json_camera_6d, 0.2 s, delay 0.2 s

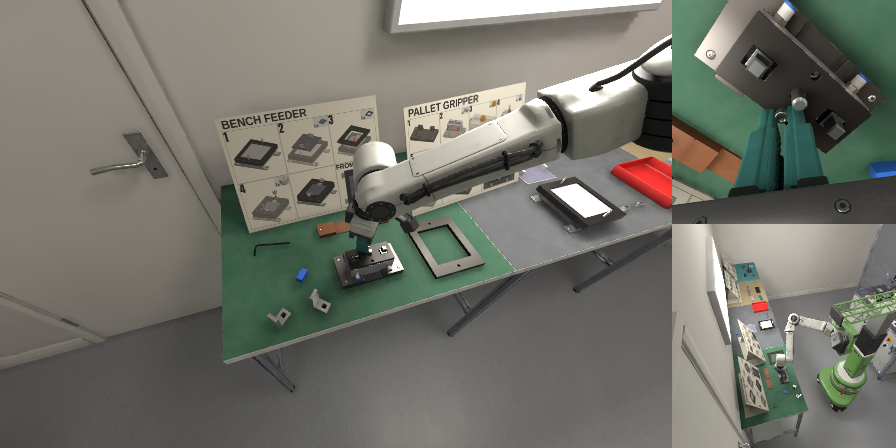R 67 49 608, 0 64 77, -38 71 -59, 9. Base. Head -22 50. Camera 571, 0 -64 -77
{"arm": {"position": [0.067, 0.049, 0.608], "rotation": [0.926, 0.293, -0.239, -0.379, 0.712, -0.591], "gripper": 0.009}, "base": [0.000, 0.000, 0.000], "head": [-0.377, 0.881]}

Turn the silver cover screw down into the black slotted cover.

{"arm": {"position": [0.072, 0.045, 0.610], "rotation": [0.507, 0.666, -0.547, -0.862, 0.388, -0.326], "gripper": 0.000}, "base": [0.000, 0.000, 0.000], "head": [-0.379, 0.879]}
